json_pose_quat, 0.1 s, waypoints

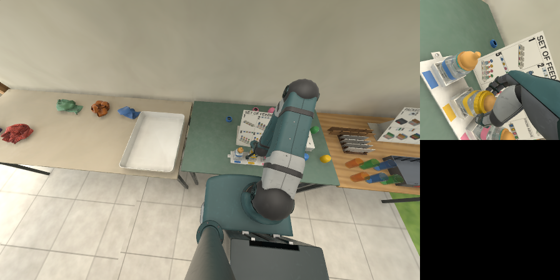R 418 -102 129, -10 -31 -94, 97 19 -16, 53, tips 15 12 125, 24 81 125, 6 79 126. Base. Camera 4 179 1037, 46 4 -88, 9 -100 0
{"arm": {"position": [0.418, -0.102, 0.129], "rotation": [0.061, 0.617, 0.769, -0.156], "gripper": 0.053, "thumb": [0.015, 0.012, 0.125], "index": [0.024, 0.081, 0.125], "middle": [0.006, 0.079, 0.126]}, "base": [0.000, 0.000, 0.000]}

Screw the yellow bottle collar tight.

{"arm": {"position": [0.418, -0.104, 0.128], "rotation": [-0.081, 0.827, 0.555, -0.032], "gripper": 0.038, "thumb": [0.016, 0.016, 0.125], "index": [0.023, 0.079, 0.126], "middle": [0.006, 0.077, 0.125]}, "base": [0.000, 0.000, -0.001]}
